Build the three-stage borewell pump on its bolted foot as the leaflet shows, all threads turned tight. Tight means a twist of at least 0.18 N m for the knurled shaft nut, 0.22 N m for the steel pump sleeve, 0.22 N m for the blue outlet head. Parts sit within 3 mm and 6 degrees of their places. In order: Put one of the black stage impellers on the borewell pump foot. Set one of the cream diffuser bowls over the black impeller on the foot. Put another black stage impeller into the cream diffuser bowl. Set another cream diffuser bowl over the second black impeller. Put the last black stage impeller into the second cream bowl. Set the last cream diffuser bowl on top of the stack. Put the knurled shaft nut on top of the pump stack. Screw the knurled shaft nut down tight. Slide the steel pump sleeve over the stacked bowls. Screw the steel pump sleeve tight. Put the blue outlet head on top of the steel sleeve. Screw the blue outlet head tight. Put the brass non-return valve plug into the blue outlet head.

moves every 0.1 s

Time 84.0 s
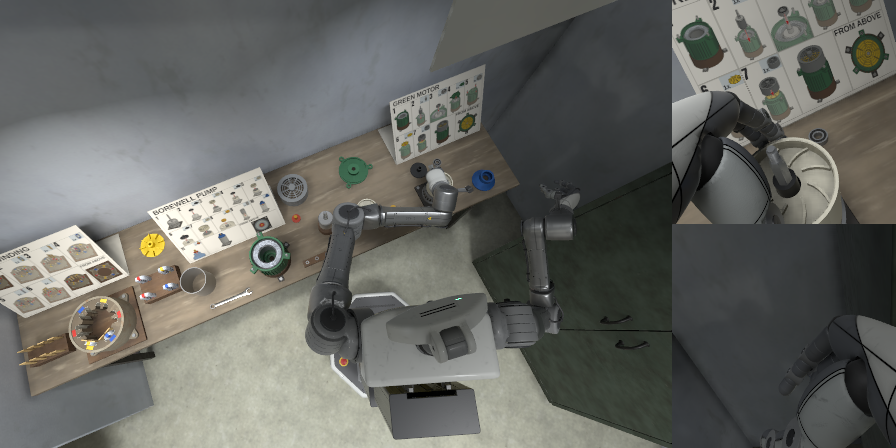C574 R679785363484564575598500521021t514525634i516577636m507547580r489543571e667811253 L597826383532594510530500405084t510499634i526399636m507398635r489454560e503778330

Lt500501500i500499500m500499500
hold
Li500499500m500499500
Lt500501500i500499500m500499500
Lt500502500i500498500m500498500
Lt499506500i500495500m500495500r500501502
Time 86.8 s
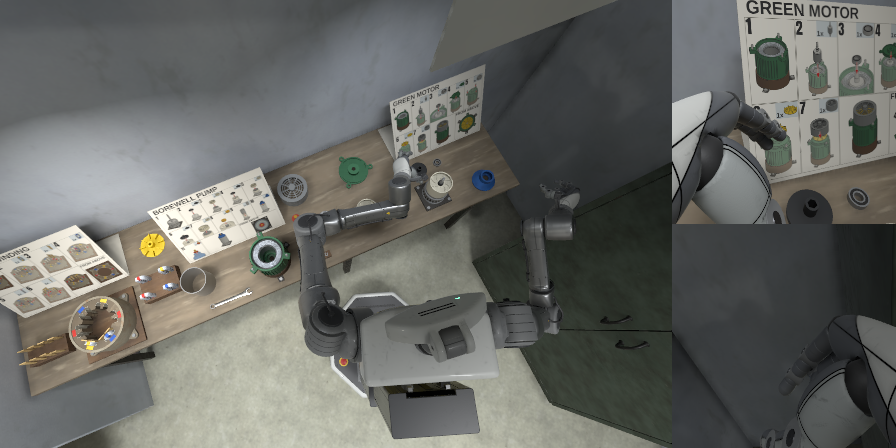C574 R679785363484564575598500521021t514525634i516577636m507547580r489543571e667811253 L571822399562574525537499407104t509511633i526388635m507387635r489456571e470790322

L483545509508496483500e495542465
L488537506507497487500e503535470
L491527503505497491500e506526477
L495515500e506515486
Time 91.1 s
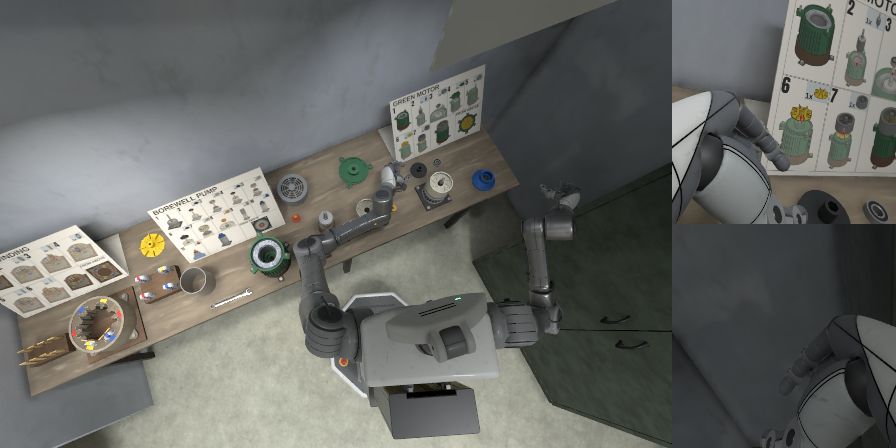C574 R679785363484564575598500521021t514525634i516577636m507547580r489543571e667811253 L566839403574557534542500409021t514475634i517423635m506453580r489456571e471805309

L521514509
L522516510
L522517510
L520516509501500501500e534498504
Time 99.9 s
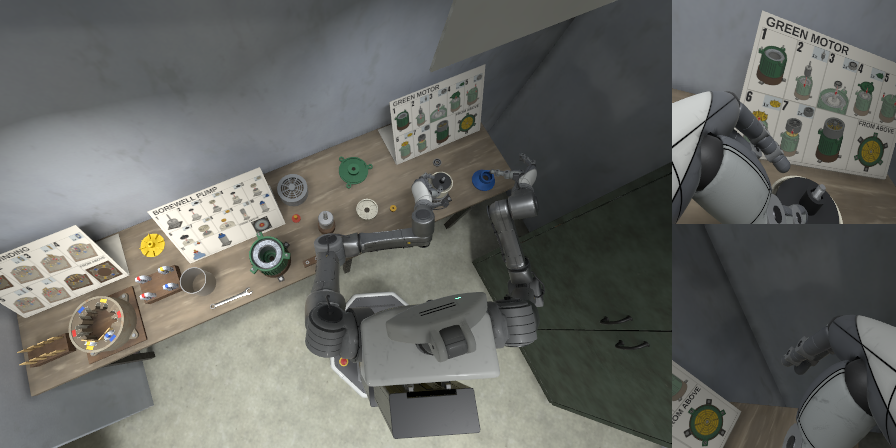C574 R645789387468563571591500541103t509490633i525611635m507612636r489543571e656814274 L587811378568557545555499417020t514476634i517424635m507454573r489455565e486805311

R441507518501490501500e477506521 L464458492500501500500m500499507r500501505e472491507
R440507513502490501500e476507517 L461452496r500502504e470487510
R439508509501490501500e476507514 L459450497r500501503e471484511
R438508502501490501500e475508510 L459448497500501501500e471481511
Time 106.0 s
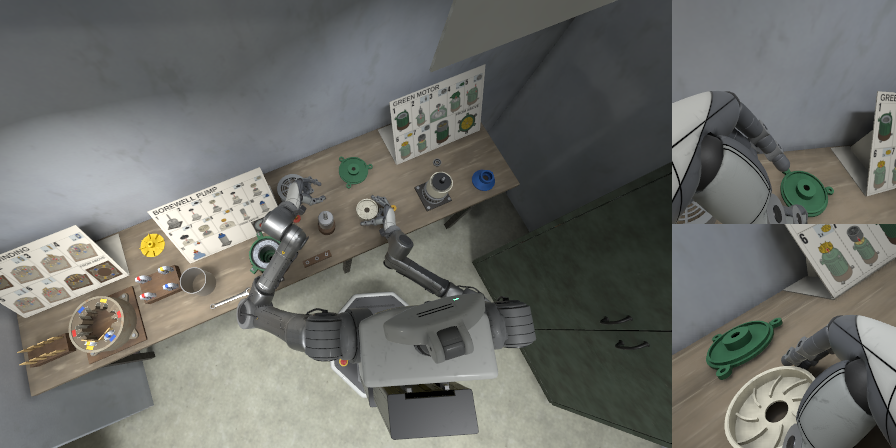C574 R527851364427557538546500589103t509491633i525610636m507612636r489543571e617831264 L480785361573564523531500405021t514475634i517423635m507453580r489456571e424808259

Ri500497500
Rt501504500i501506498m500495500
Rt500499500m500495500
hold
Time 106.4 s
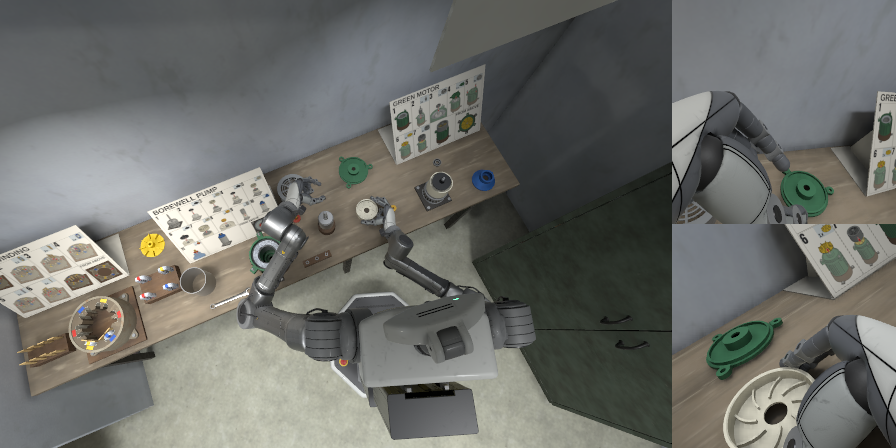C574 R527851364427557538546500589093t510497634i525607636m507605635r489543571e617831264 L480785361573564523531500405021t514475634i517423635m507453580r489456571e424808259

Rm500495500
Ri500504499m500495500
Rm500495500
Rm500495500
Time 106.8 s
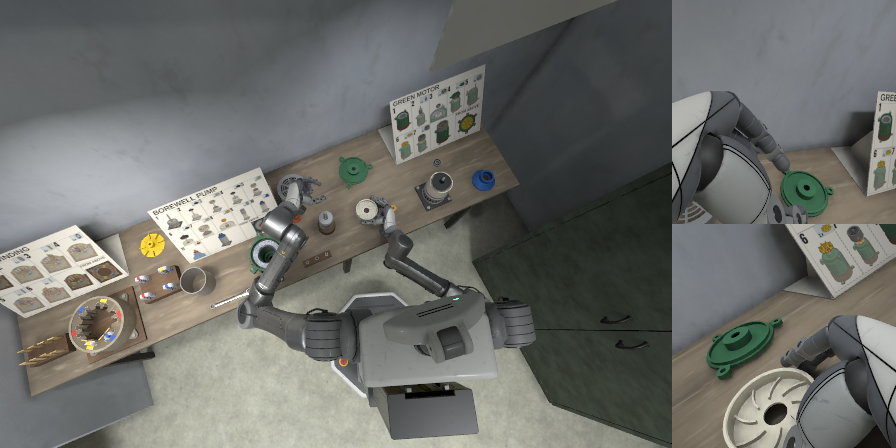C574 R527851364427557538546500589094t510495634i526611635m507600635r489543571e617831264 L480785361573564523531500405021t514475634i517423635m507453580r489456571e424808259

Rm500495500
Rt500503501i500499501m500499500
Rt500511502i500496502m500497500r500500498
Rt501518502i500493502m500494499r500500497
R501495500t500519501i500493502m500491499r500500497
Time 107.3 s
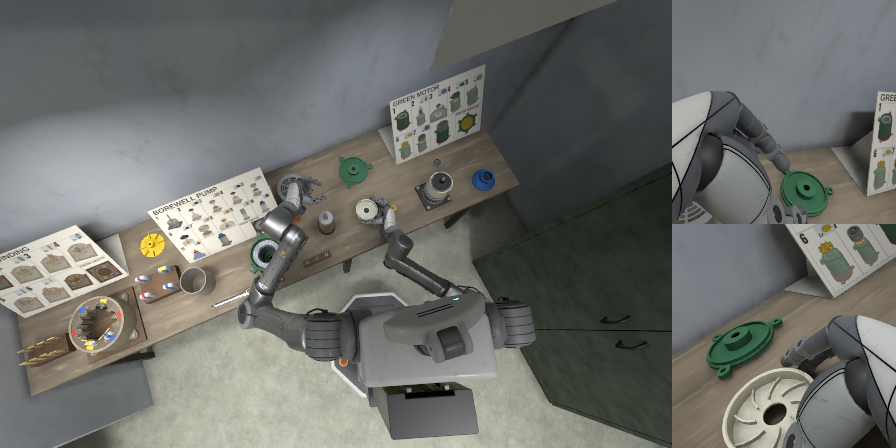C574 R527851364427557538546500589089t510499635i526608636m507600636r489543570e617831264 L480785361573564523531500405021t514475634i517423635m507453580r489456571e424808259

R502486500t500515501m500489499r500500497
R509477502t499513501m500487499r500500497
R520471504t499514501r500500497e519494511
R533466507t499514501r500500497e530491515
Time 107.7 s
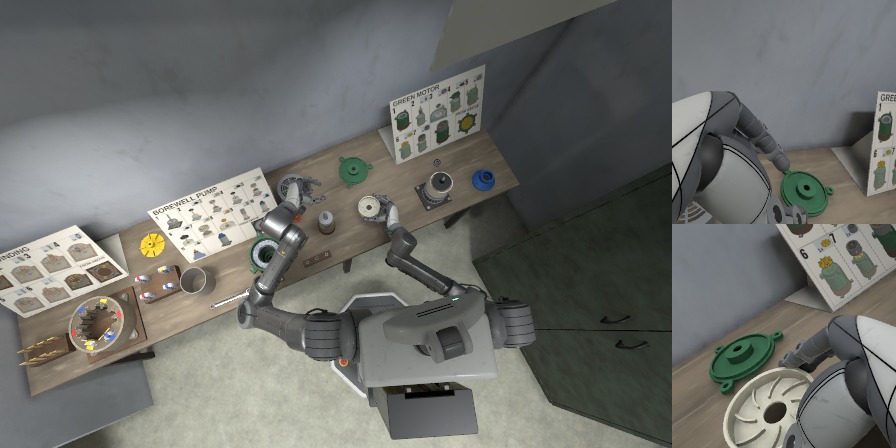C574 R531843365427557538546500589086t510499635i526604637m507599635r489543566e621830266 L480785361573564523531500405021t514475634i517423635m507453580r489456571e424808259

R542461510t499515501r500501497e537488516
R546458511t499515501r500501497e540486518
R547456512t499515501r500501497e542482519
R547457512t499515501r500501498e542479518
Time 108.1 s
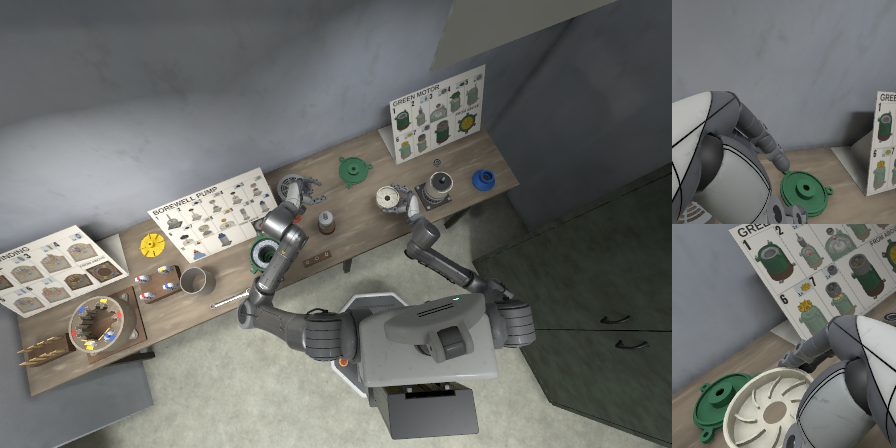C574 R549827370427557538546500589086t510499635i526604637m507599635r489544562e637825272 L480785361573564523531500405021t514475634i517423635m507453580r489456571e424808259

R547456512t499515501e542476518
R547457511t499515501r500502499e543473517
R548456511t498515501
R549460512t498515501
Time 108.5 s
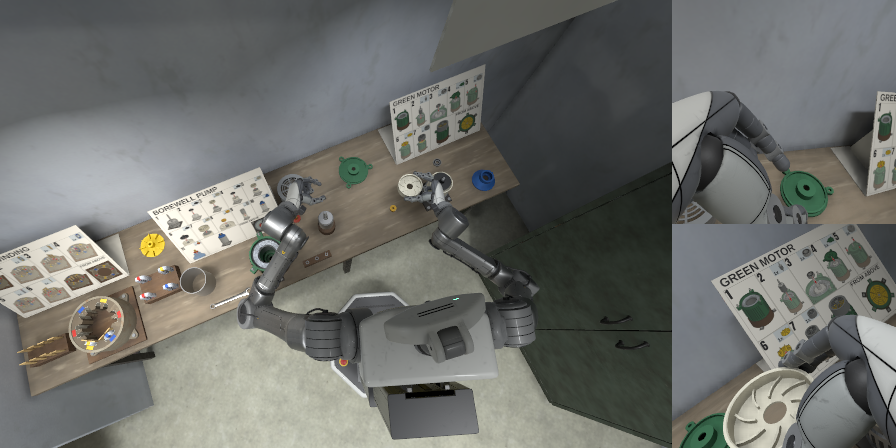C574 R569809375427557538546500589086t510499635i526604637m507599635r489546561e655814278 L480785361573564523531500405021t514475634i517423635m507453580r489456571e424808259

R550467512t498515501
R550480512t498515501e540467497
R550496512t498515501
R546506511t498515501
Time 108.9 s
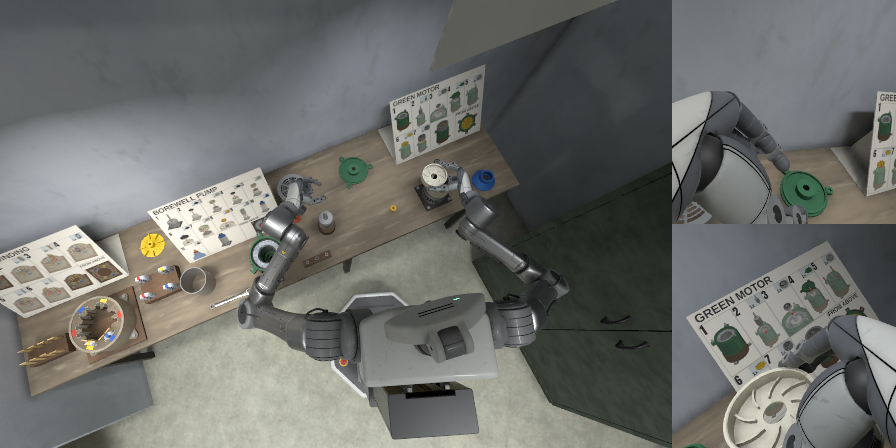C574 R589801380427557538546500589086t510499635i526604637m507599635r489547560e672801277 L480785361573564523531500405021t514475634i517423635m507453580r489456571e424808259

R535509508t498515500
R522506505t498515500
R510503502t498515500
Rt498515501
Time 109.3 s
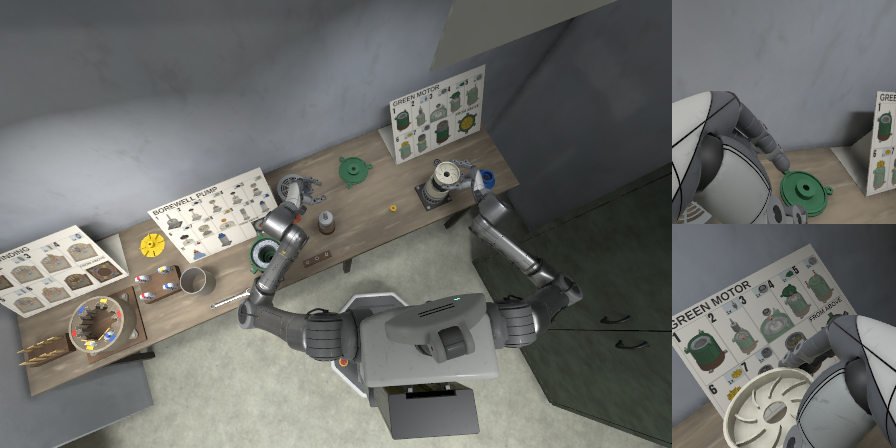C574 R600803383427557538546500589086t510499634i526604637m507599635r489547560e677797272 L480785361573564523531500405021t514475634i517423635m507453580r489456571e424808259

Rt498515501
Rt497515501
Rt498516501i500498500m500487499
Rt498516501
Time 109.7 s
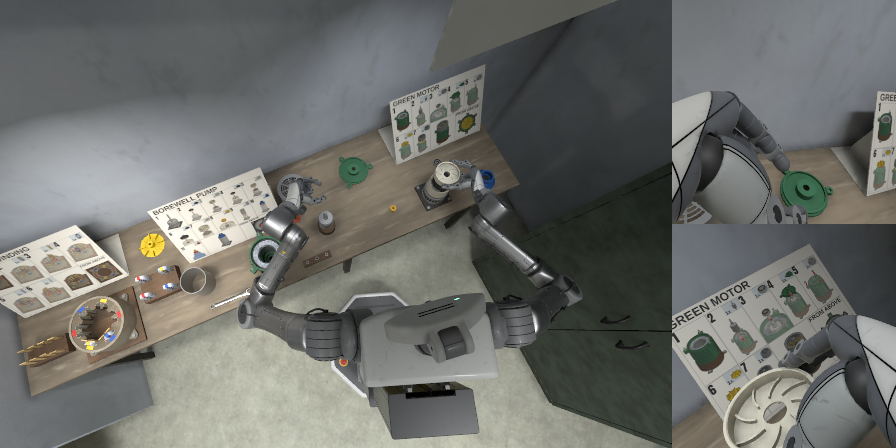C574 R600804383427557538546500589086t510499634i526604637m507599635r489547560e677797272 L480785361573564523531500405021t514475634i517423635m507453580r489456571e424808259

R498499498t498516501m500488499
Rt498517501
Rt498518501i499500500
Rt498518501
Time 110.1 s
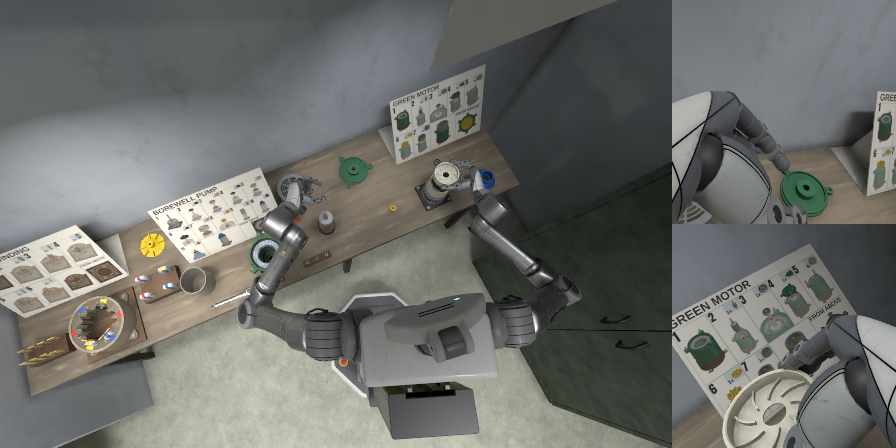C574 R599804382427557538546500589086t510498634i526603638m507598635r489547560e676798272 L480785361573564523531500405021t514475634i517423635m507453580r489456571e424808259

Rt498518501
Rt497518501
R502502499501500501500t497518501
R503507500502500503500t497518501
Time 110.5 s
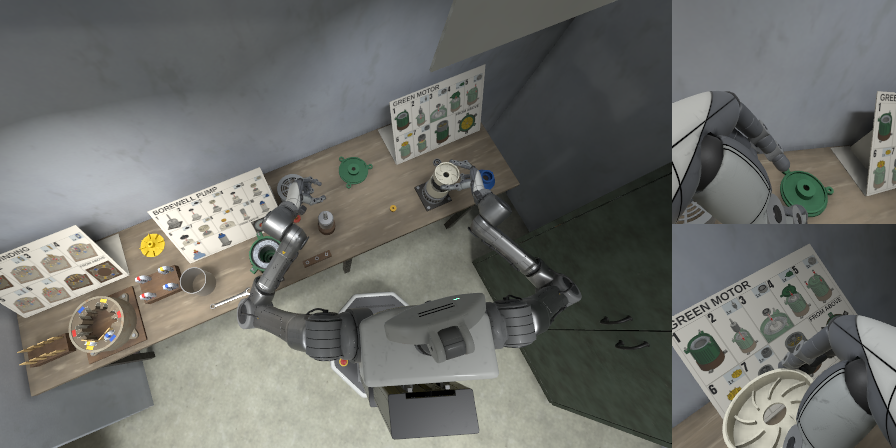C574 R600804382427556539546500589086t510498634i525603638m507598635r489547560e676798272 L480785361573564523531500405021t514475634i517423635m507453580r489456571e424808259

R502515500t497517501
R501521499t497517501e493510492
R500520499t497517501e494509493
R500516499t497517501e494507495
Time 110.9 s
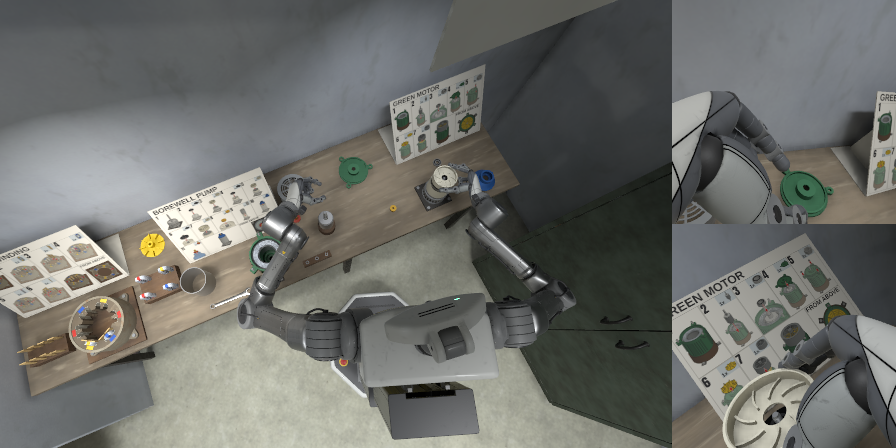C574 R600812383426555539546499589086t510498634i525603638m507598635r489547560e674802268 L480785361573564523531500405021t514475634i517423635m507453580r489456571e424808259

R500511499t497517501e495506497
R500509499t497517501e496505498
R500508499t497517501
R500507499t496517501
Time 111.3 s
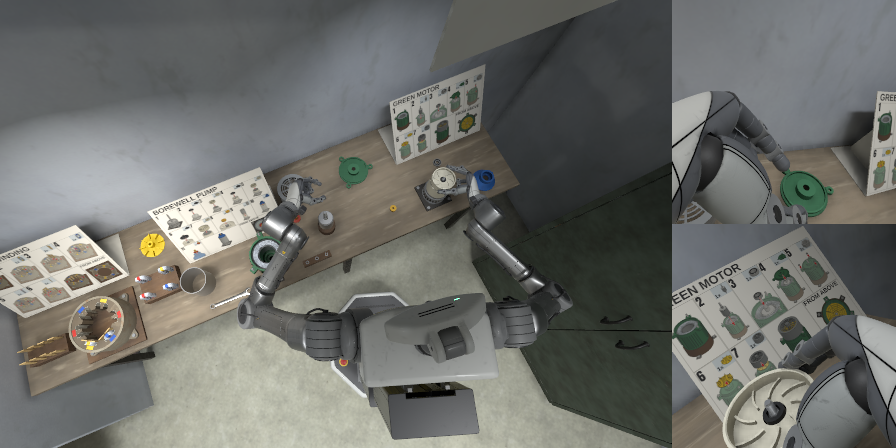C574 R600816383426555539546499589086t510498634i525603638m507598635r489547560e672804266 L480785361573564523531500405021t514475634i517423635m507453580r489456571e424808259

R500507499t496517501
R500507498t496517501i501500500
R500505498t496517501
Rt496517501
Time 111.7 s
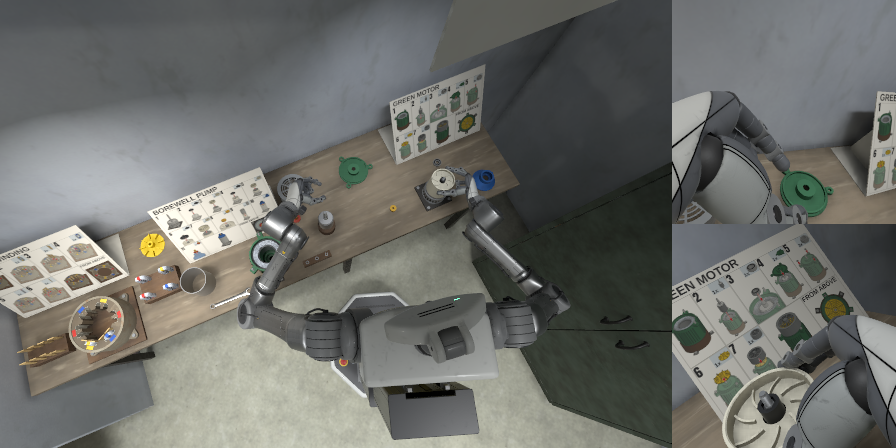C574 R600819382426554539546499589086t510499634i527603637m507599635r489547560e671806265 L480785361573564523531500405021t514475634i517423635m507453580r489456571e424808259

Rt496517500i499500500
Rt496517500
Rt497513501m500491500
Rt499505501i500499500m500496500
Rt500499500i501500500m500499500
Rm500501500
Rt500499500
Rm500501500
Rt500498501i499500500m500503500
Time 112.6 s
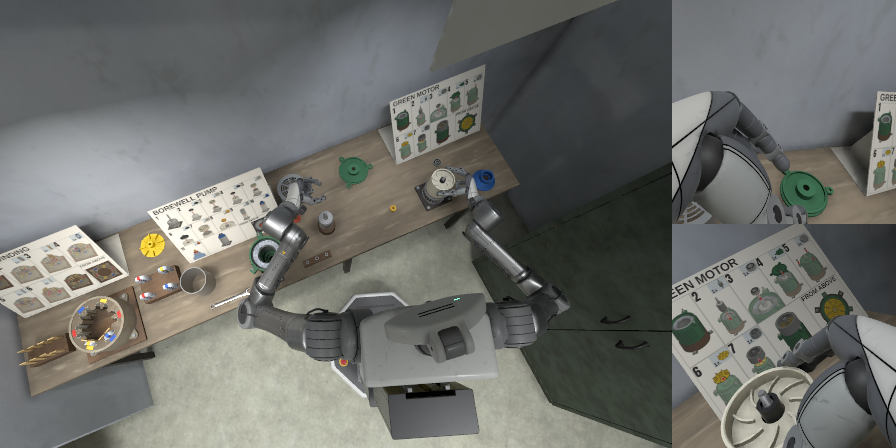C574 R600819383426554539546499589089t510496634i527604637m508600635r489547560e671806265 L480785361573564523531500405021t514475634i517423635m507453580r489456571e424808259

Rt499495500i499502500m500507500r500499503
Rt499495499i498506498m499510500r500498506
Ri498508498m499509500r500497507
Rt500498499i499506498r500498507
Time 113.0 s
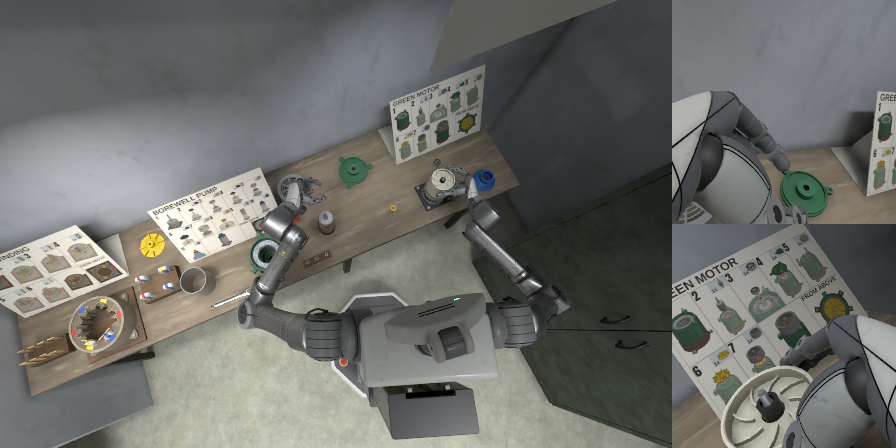C574 R600819383426554539546500589102t509491633i525609636m507610636r489544566e671806265 L480785361573564523531500405021t514475634i517423635m507453580r489456571e424808259

Rr500499505
Rt500499500i501501500
hold
Rr500500501
